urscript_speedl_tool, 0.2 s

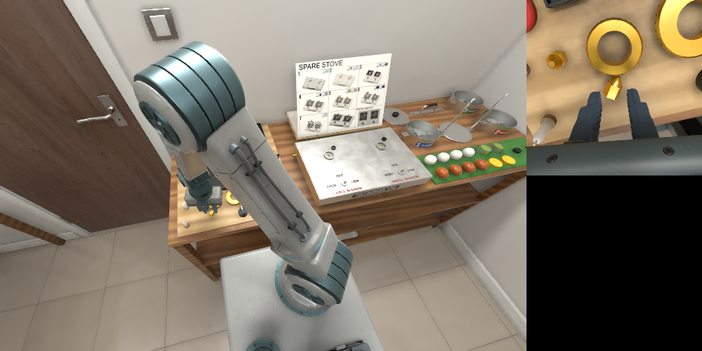R -192 679 335, 0 100 1, 100 0 5, 26. Base. Head -14 54. Camera 729, 0 81 58, 100 0 0

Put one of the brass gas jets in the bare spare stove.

speedl(in_tool([-0.001, -0.003, 0.063, 0.00, -0.04, -0.19]), a=5)
rq_move(195)
set_base([0.000, 0.000, 0.00])
set_head([0.00, 0.00])
